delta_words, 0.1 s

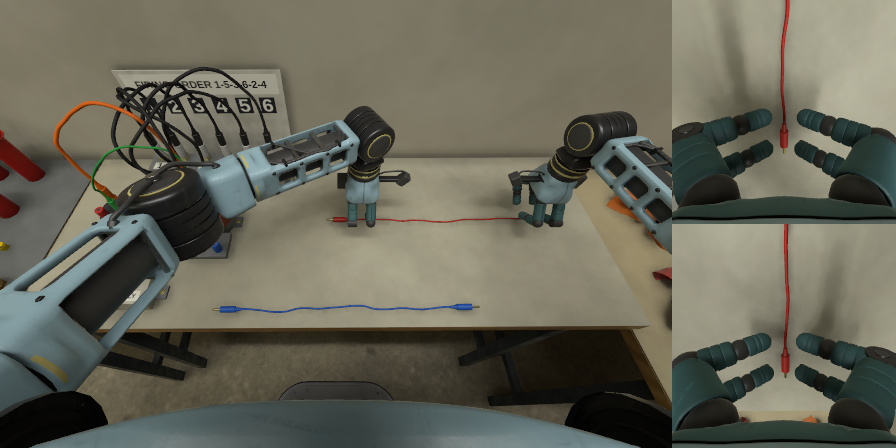R 423 539 379, -1 100 0, -1 0 100, 21, tips 19 -19 109, 19 18 109, -19 19 109, -19 -18 109. L 51 538 379, 0 100 0, 0 0 -100, 21, tips 19 19 109, 19 -18 109, -19 -18 109, -19 18 109. Base. Head 0 57. Camera 572, 0 84 54, 100 0 0

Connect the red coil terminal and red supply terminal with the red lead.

R right 1 down 21 away 1 tipaway 0 close 7t500503500i500497499m500496499r500504499 L left 2 down 21 close 7t500497499i500504499m500504499r500496499 E499500
